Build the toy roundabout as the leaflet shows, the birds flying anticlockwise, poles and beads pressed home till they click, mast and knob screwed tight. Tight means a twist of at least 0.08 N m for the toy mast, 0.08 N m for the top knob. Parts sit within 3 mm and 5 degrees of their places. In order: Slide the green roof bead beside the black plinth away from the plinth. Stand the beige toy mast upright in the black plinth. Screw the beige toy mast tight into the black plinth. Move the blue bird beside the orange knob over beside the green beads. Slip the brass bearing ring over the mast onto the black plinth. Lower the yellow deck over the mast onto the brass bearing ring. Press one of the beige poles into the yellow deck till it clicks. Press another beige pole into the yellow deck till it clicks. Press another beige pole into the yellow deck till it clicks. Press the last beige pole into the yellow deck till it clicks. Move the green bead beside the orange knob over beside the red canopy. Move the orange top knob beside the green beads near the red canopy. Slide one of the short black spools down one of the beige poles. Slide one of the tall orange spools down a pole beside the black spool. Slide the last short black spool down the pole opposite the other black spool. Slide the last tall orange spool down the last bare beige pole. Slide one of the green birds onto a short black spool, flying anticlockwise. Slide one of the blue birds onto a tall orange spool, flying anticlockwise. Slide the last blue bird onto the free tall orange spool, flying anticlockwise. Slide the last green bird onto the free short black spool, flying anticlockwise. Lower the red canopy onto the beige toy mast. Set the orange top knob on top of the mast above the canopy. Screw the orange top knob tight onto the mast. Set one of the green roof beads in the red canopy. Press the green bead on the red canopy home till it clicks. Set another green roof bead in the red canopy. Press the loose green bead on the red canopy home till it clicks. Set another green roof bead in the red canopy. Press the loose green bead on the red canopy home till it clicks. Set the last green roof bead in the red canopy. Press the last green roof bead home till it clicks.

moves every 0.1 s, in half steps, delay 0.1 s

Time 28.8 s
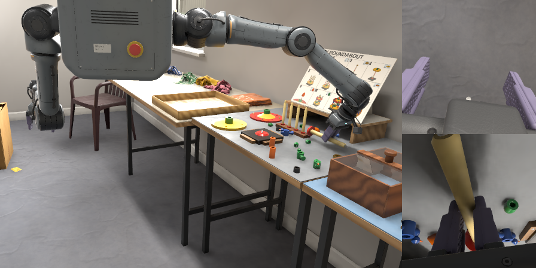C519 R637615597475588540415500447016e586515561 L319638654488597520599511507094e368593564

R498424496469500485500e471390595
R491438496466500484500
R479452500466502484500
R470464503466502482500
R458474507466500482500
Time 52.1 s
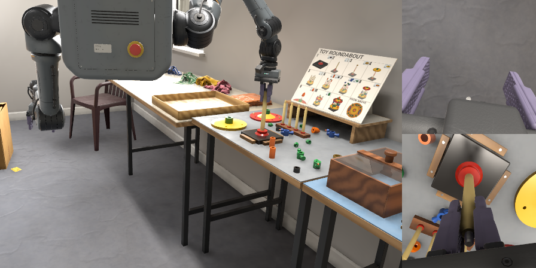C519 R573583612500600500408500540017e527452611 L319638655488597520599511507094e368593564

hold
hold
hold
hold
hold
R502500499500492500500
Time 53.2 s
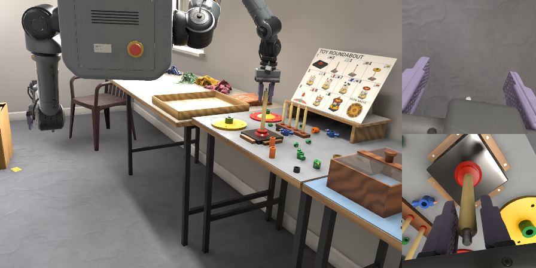C519 R573583612500600500402500480030e524455615 L319638655488597520599511507094e368593564

R498500501500398500500
R500500500500398500500
R500500500500398500500e490516515
R500500500500398500500
R502500499500398500500
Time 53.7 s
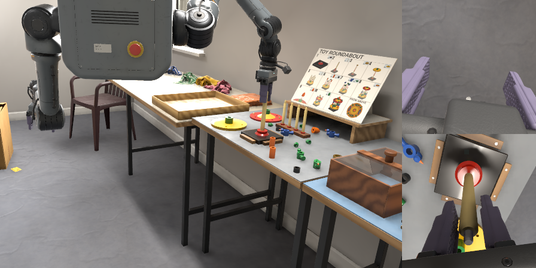C519 R573583612500600500461500408030e520459621 L319638655488597520599511507094e368593564

R500500500500398500500
R500500500500398500500
R500502500500398500500e492518515
R500502500500398500500
R500500500500398500500
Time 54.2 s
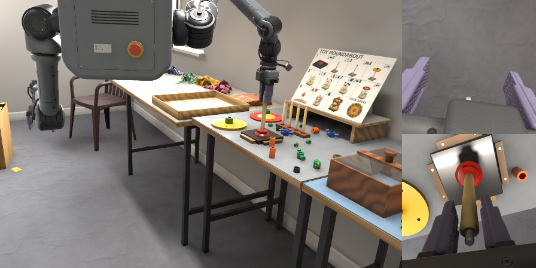C519 R573583612500600500546500411030e517464625 L319637655488597520599511507094e368593564

R500500500500398500500
R500500500500398500500e492518511
R500500500500398500500
R500500500500398500500
R500500500500398500500
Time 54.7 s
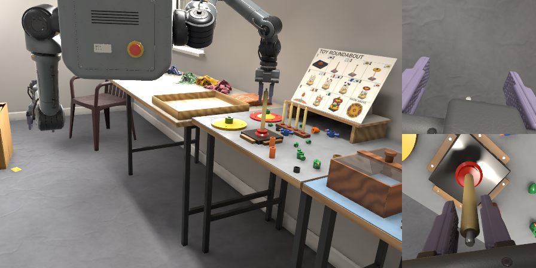C519 R573583612501600500600499497030e513471630 L319638655488597520599511507094e368593564

R500500500500398500500e494518510
R500500500500398500500
R500500500500398500500
R500500500498404501500
R500500500498440501500
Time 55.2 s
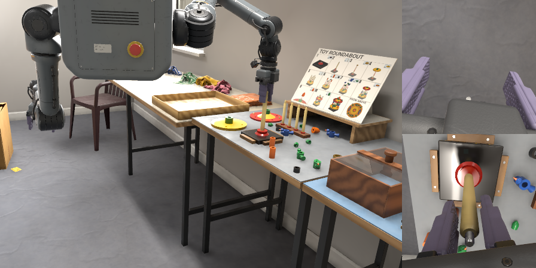C519 R573583612500600500559499581030e511478633 L319638655488597520599511507094e368593564

hold
hold
R500500500500500500470
hold
hold
hold
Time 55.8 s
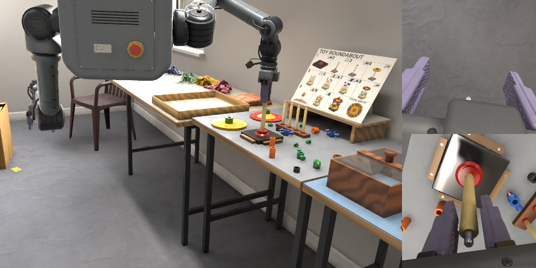C519 R573583612500600500544500590030e511478633 L319638655488597520599511507094e368593564

hold
hold
R500500500500508500500
R500500500500544500500e507484492
R500500500500582500500
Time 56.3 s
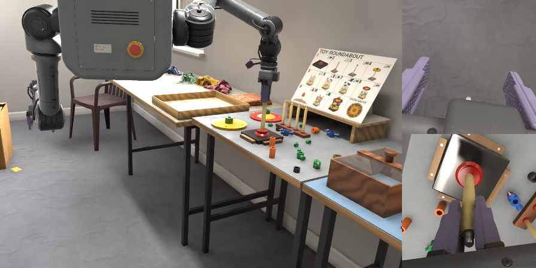C519 R573583612500600500546500589017e511478633 L319638655488597520599511507094e368593564

R500500500500598500500
R500500500500602500500
R500500500500602500500e509476486
R499500498500602500500
R499500498500602500500
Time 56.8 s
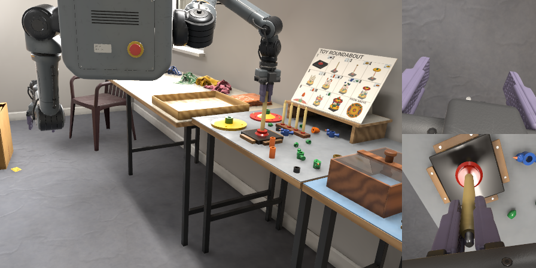C519 R573583612500600500598500521017e513472630 L319638655488597520599511507094e368593564

R500500500500602500500e510476485
R500500500500602500500
R500500500500602500500
R500500500500602500500
R498500501500604500500e511476483
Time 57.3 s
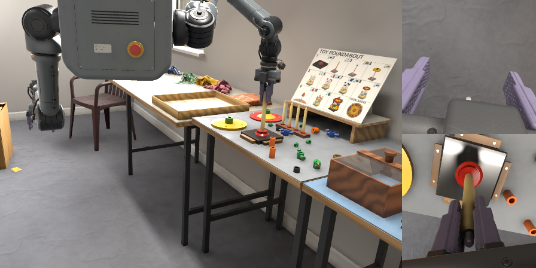C519 R573583612500600500566500425017e517466626 L319638655488597520599511507094e368593564

R498500501500604500500
R498500501500602500500
R500502500500602500500e516478480
R500502500500602500500
R498502501500602500500
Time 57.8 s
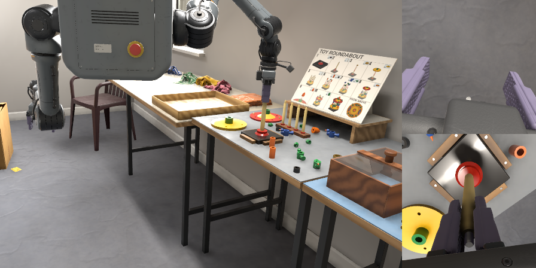C519 R573583612500600500474500403017e520459621 L319638655488597520599511507094e368593564

R498500501500602500500
R498502501500602500500
R500502500500602500500e521480475
R501502502500602500500
R499502503501602502500
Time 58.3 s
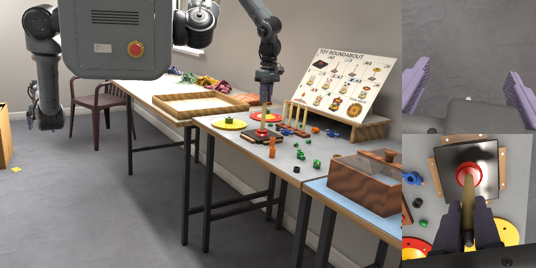C519 R573583612500600499406500466017e524454615 L319638655488597520599511507094e368593564

R499502503501602502500
R499502503500596500500
R499502503500560500500
hold
hold
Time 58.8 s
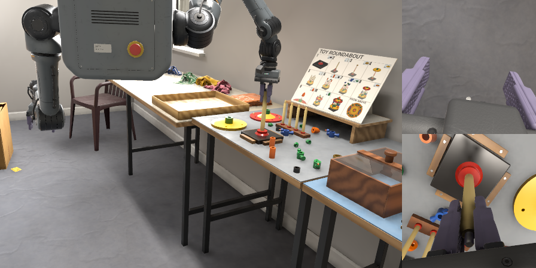C519 R573583612500600500408500539017e527452611 L319638654488597520599511507094e368593564

hold
R501500502500500500513
hold
hold
hold
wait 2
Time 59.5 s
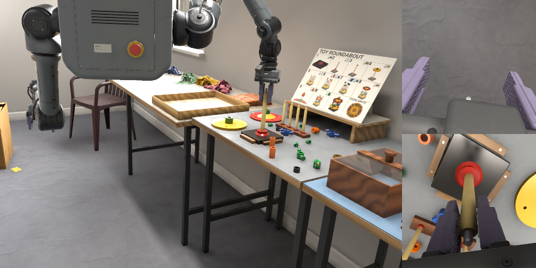C519 R573583612500600500408500540030e527452611 L319638655488597520599511507094e368593564

R500500500501476502500
R500500500501436502500e494508510
R500500500500408500500
R500500500500398500500
R500500500500398500500e484516522
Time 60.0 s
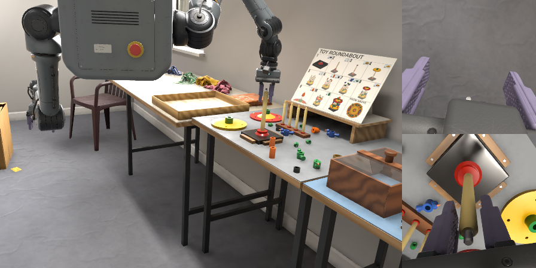C519 R573583612499600500400499499030e525454614 L319638655488597520599511507094e368593564

R500500500500398500500
R500500500502398499500
R500502500502398499500
R499502498500398500500e487516518
R502500499500398500500
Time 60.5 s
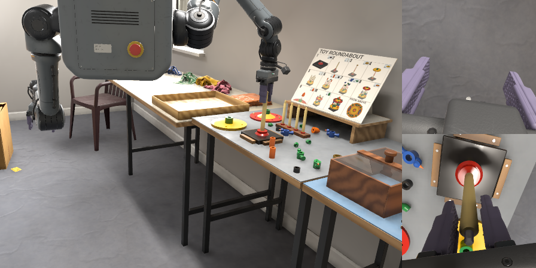C519 R573583612500600500452500412030e520460621 L319638655488597520599511507094e368593564

R500498500500398500500
R500500500500396500500
R500500500500398500500e490518515
R500500500500398500500
R500500500500398500500
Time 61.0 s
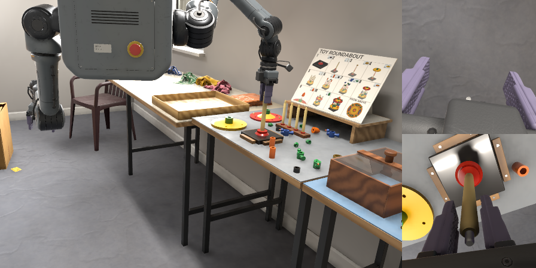C519 R573583612500600500546500411030e517465625 L319638655488597520599511507094e368593564

R500500500500398500500
R500502500500398500500e493518513
R500500500500398500500
R500500500500398500500
R500500500500398500500
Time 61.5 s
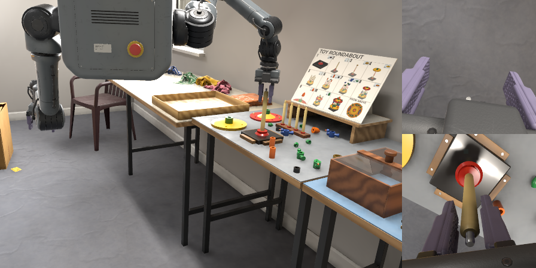C519 R573583612500600500599500488030e514471630 L319638655488597520599511507094e368593564

R500500500500398500500e494520510
R500500500501398502500
R500500500500398500500
R500500500500398500500
R498500501500420500500e497512506
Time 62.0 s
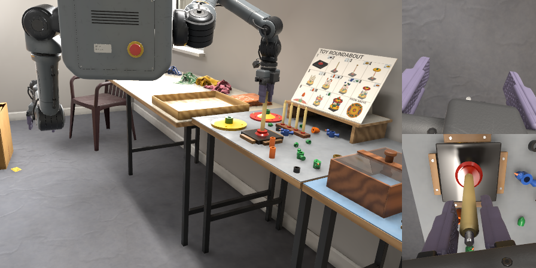C519 R573583612500600500566499575030e511477633 L319638655488597520599511507094e368593564

R500500500500462500500
hold
hold
R500500500500500500470
hold
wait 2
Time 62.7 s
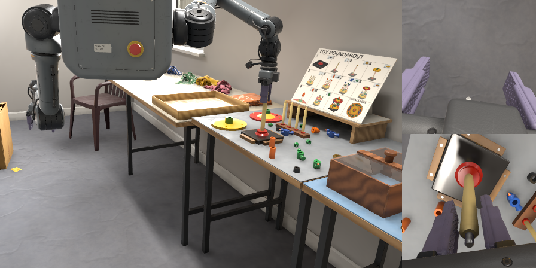C519 R573583612500600500544500590030e511478633 L319638655488597520599511507094e368593564

hold
hold
hold
hold
R500500500500522500500
R500500500500564500500
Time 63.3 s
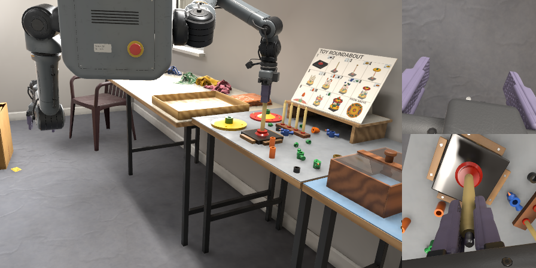C519 R573583612500600500550500587017e512477633 L319638655488597520599511507094e368593564

R500500500500594500500
R500500500500602500500e509476486
R500500500500602500500
R499500498500602500500
R499500498500602500500
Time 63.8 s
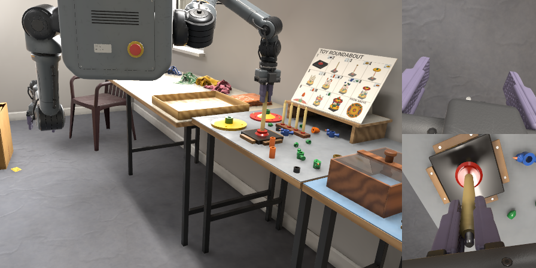C519 R573583612500600500599500511017e513472630 L319638655488597520599511507094e368593564

R500500500500602500500e510476485
R500500500500602500500
R500500500500602500500
R498500501500602500500e511476483
R498500501500602500500
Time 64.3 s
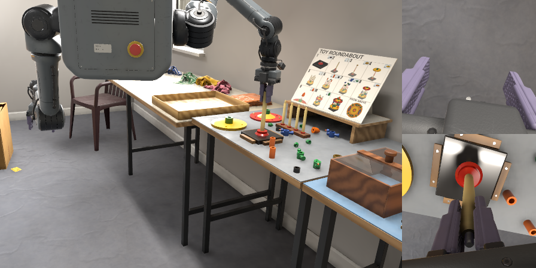C519 R573583612500600500566500425017e516466626 L319638655488597520599511507094e368593564

R498500501500602500500
R498500501500604500500
R498500501500604500500
R498502501502602499500e517476477
R500502500503602501500
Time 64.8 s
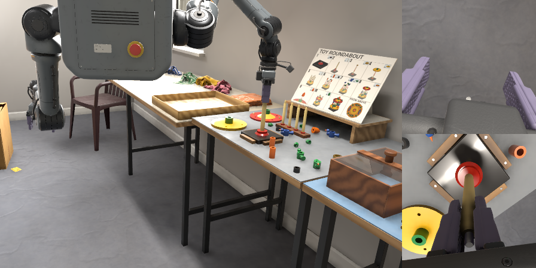C519 R573583612500600499484499401017e518462623 L319638655488597520599511507094e368593564

R498502501501602502500
R498500501500602500500
R498500501500602500500
R499500503501602502500
R499502503503604501500e522480473
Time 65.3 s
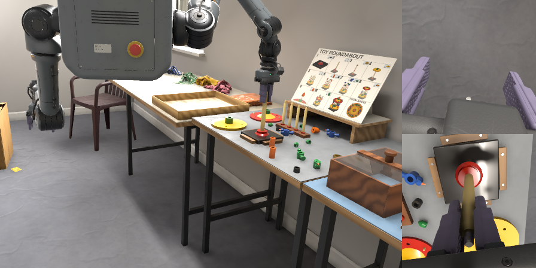C519 R573583612500600500406500465017e523455616 L319638655488597520599511507094e368593564

R500500500500604500500
R500500500498604501500
R500500500500582500500
R499500498500540500500
hold
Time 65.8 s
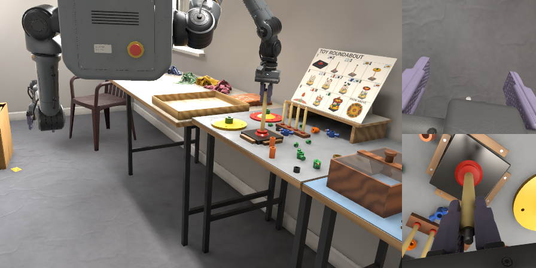C519 R573583612500600500408500539017e527452611 L319638655488597520599511507094e368593564

R498500501
hold
R498500501500502500517
hold
hold
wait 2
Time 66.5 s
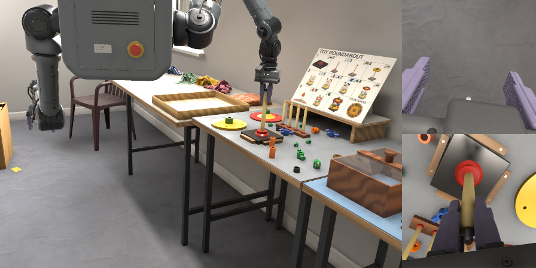C519 R573583612500600500408500540031e527452611 L319638655488597520599511507094e368593564

hold
R502482499500498500500
R502452499
R500432500502490499500e466456466
R503428501505478497503
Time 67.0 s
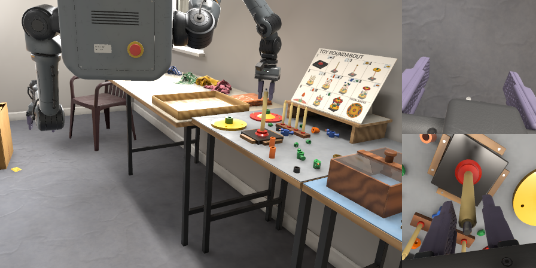C519 R573576612500600500408500538034e522446607 L319638655488597520599511507094e368593564

R512444501506470494504
R522466502506466494500
R531482504505464493506
R539490504507464492500
R540494503507464492500
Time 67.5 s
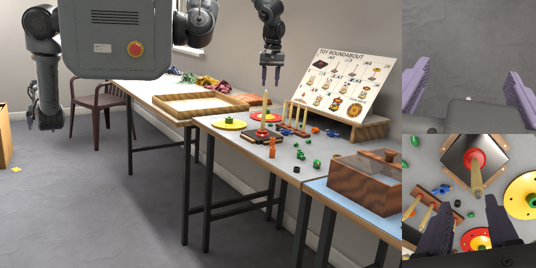C519 R577565613504600506401504512040e519443604 L319638655488597520599511507094e368593564

R542498502504464491500
R546498505504464491504
R546498505506464490500
R547498502505466488500
R547500502503466489500
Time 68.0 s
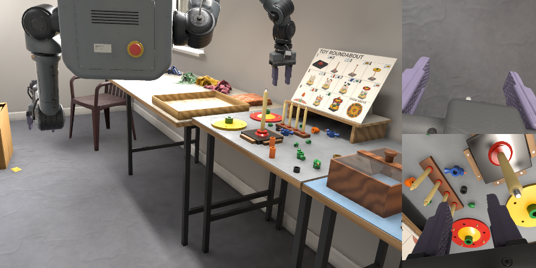C519 R590564614510598515404513475044e527446604 L319638655488597520599511507094e368593564

R548500504503464489504
R548500504504464486500
R548500504504466486500
R545502503501466486500e529512496
R543504504501466486504e529514496
